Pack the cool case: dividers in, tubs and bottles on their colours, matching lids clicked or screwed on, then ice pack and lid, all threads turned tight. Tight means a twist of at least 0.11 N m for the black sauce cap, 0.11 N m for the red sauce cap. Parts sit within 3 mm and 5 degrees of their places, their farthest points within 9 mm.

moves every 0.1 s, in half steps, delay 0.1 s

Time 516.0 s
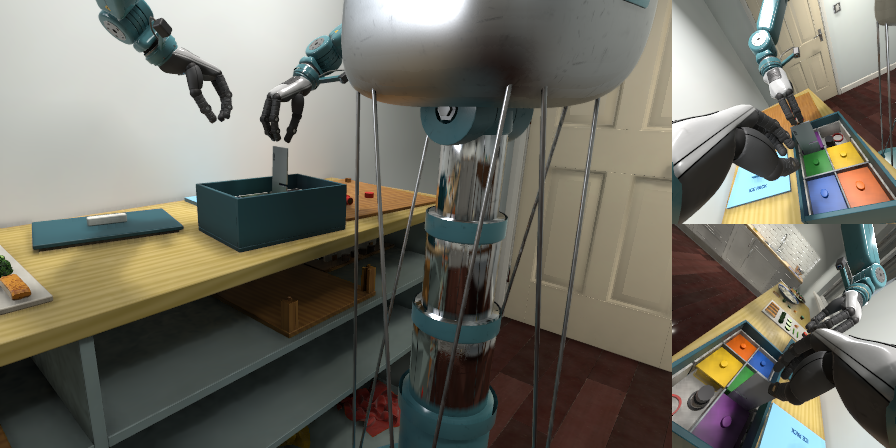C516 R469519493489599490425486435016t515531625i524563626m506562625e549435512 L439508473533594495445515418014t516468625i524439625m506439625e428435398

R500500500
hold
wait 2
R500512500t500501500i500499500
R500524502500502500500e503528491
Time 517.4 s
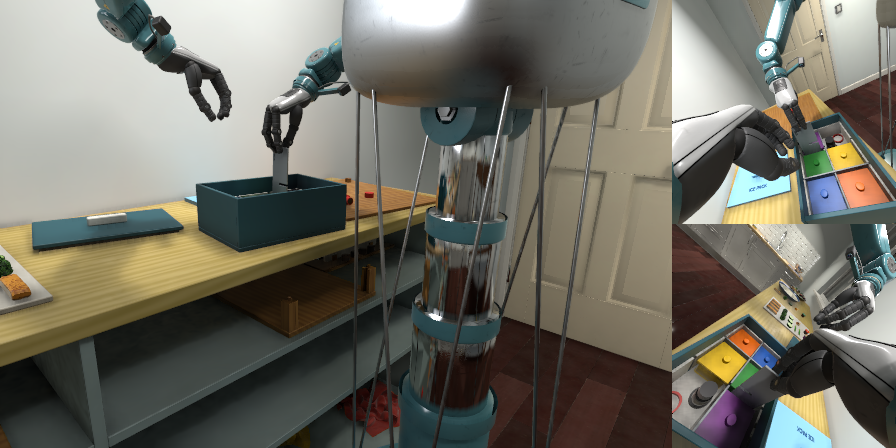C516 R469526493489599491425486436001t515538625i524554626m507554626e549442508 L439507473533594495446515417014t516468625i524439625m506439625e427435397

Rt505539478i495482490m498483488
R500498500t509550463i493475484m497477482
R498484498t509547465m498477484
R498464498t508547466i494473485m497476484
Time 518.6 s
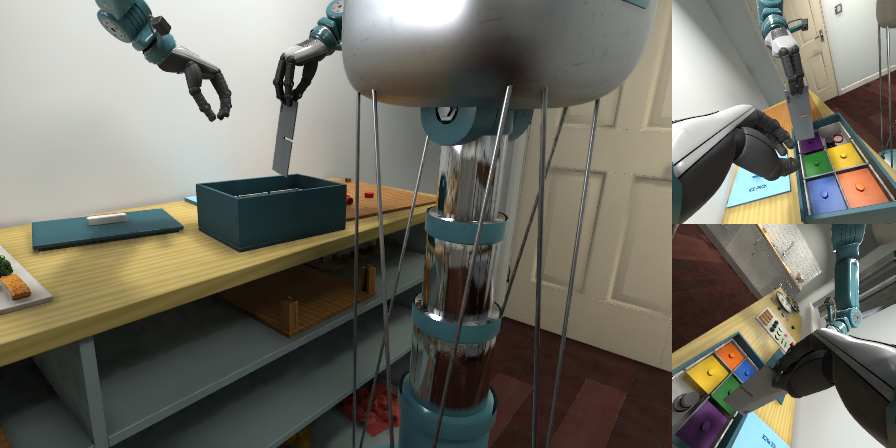C516 R475500489473596503431483429000t516542624i524554625m507553625e558416522 L439507473533594495446515417014t516468625i524439625m506439625e428435397

R536508486522488527500
R536510486522488527500
R536512486522488527500
R536514486522488527500 L502500502
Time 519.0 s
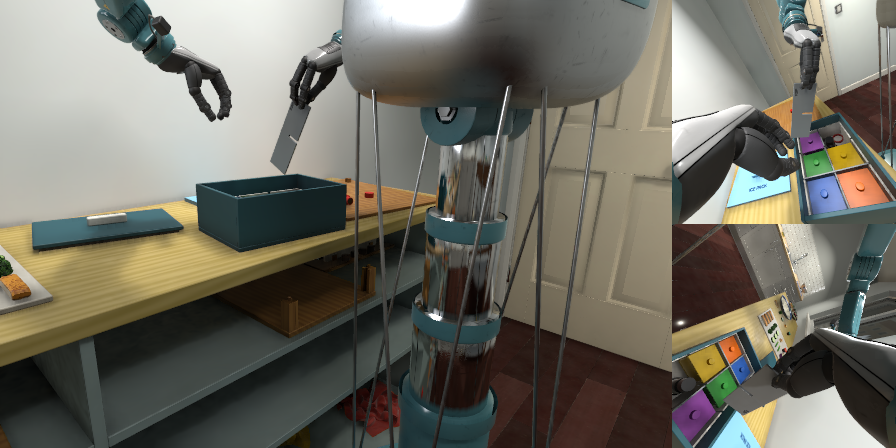C516 R482501487454587516441483421000t516542624i524554625m507553625e563414526 L439507473533594495446515417014t516468625i524439625m506439625e428435397

R537514488522488527500 L511498508498498498500
R537514488523488529500 L527494518497496496500
R537516488523488529500e536542511 L543488530495494495500
R535516489522488527500e546556509 L557484540493494493500
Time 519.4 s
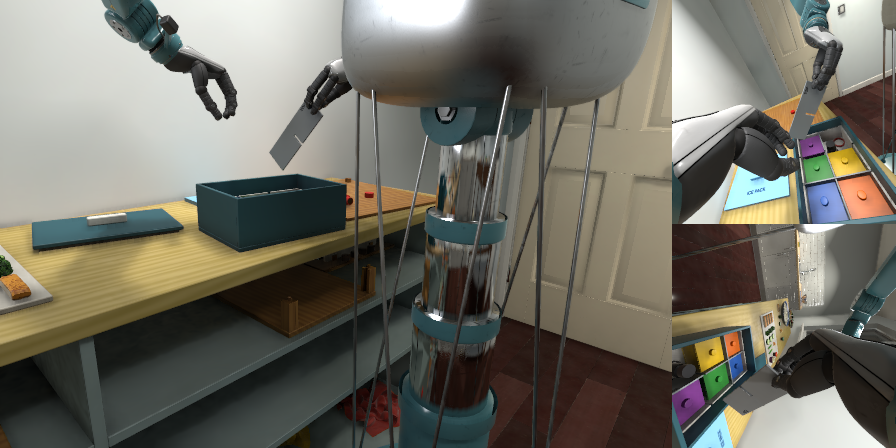C516 R489503484435572524452486414000t516542624i524554625m507553625e568418528 L443507475535593494447515416014t516468625i524439625m506439625e428435398

R533516489522490525500e552560508 L570480548491492491500
R531516491520490525500e553560504 L577480553491490491500
R527512492517490522500e553554500 L573494554491488491500
R521510493515492518500e548546497 L566506551493490491500
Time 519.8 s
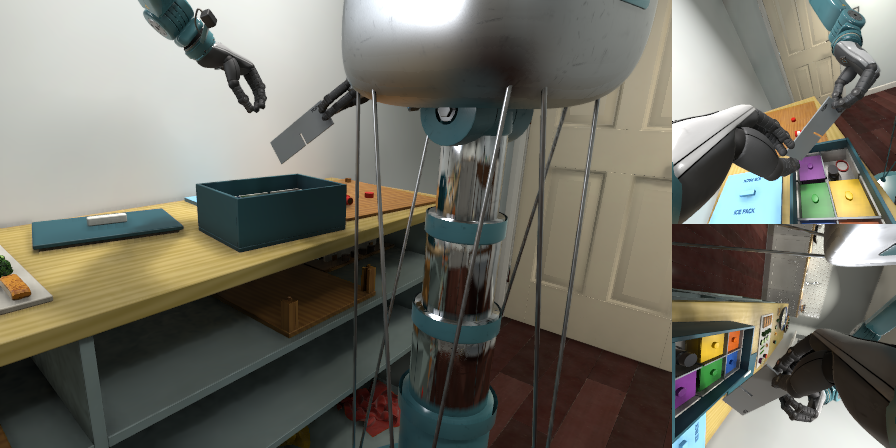C516 R495506482422555529461491409000t516542624i524554625m507553625e578430529 L458503485541591491453512412014t516468625i524439625m506439625e428433405

R516508496510496513500e538536496 L555516540495492493500
R510506499507498509500e526526496 L543518530495494495500
Re514512498 L531518518497496496500
L520514509
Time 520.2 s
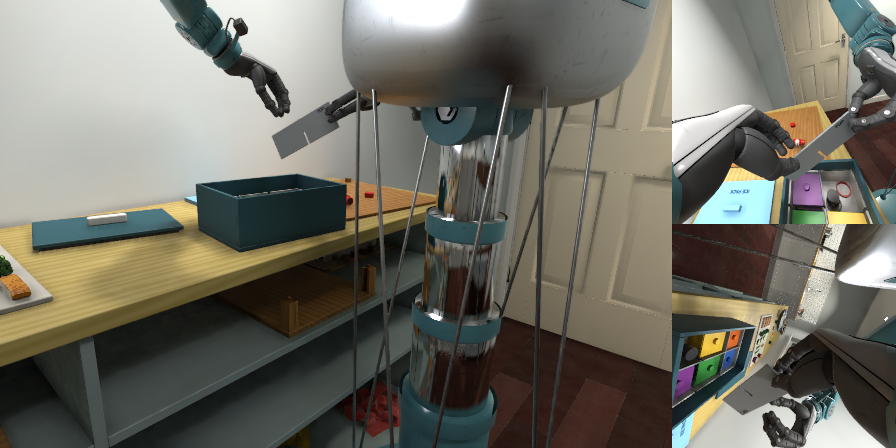C516 R498507482417547530464495407000t516542624i524554625m507553625e586438528 L468505493545588489458510410014t516468625i524439625m506439625e432436413

R500500500 L510508502500498498500
hold
hold
hold
L507508503500504502500
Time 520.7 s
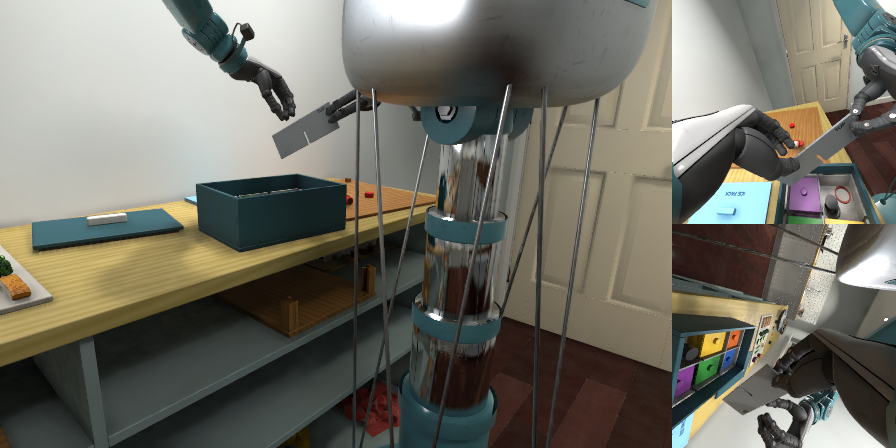C516 R498507482416546530464495407000t516542624i524554625m507553625e587438528 L471507494547588489460510409014t516468625i524439625m506439625e433437415

L513516506500506502500
L517520504
L512520500t499497500i500501501m500503500
L508516497t499495500i500504501m500505500
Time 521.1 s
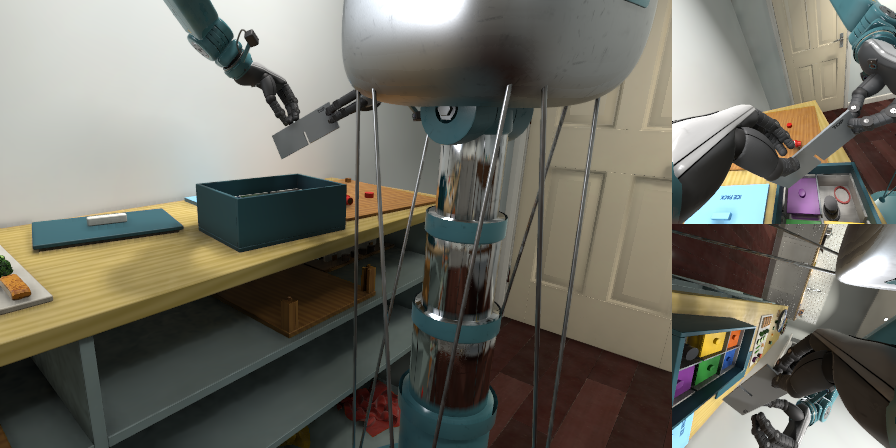C516 R498507482417546530464495407000t516542624i524554625m507553625e587438528 L473510494546588488457510410014t516468625i524439625m506439625e434439416

L504510497t500495500i500505500m500505500
L502504498t500495500i500507500m500505500
L500502500t500495500i500506500m500505500
Lt500495500i500506500m500505500
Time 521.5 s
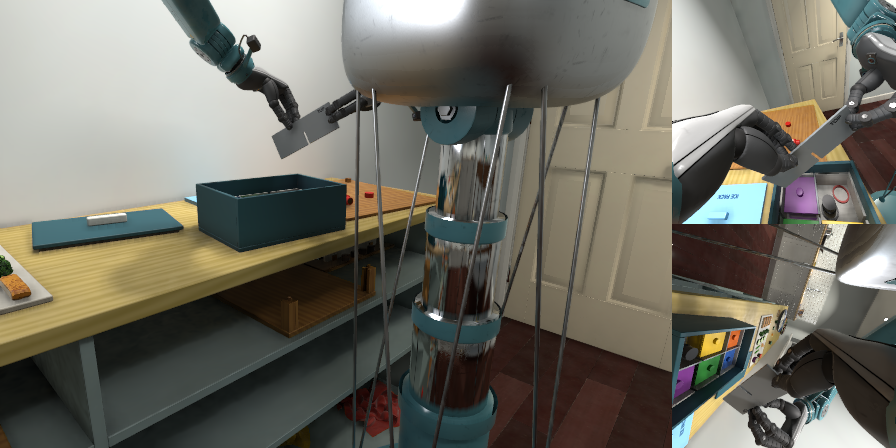C516 R498507482417546530464495407000t516542624i524553625m507553625e587438528 L474512494546588488457510410002t515462625i524445626m506445626e435440416

Lt501490496i499506497m500504497
Lt504470484i496515492m499513491
Rt508546467 Lt507454469i493523486m498521485
Lt508452465i492525485m497523484
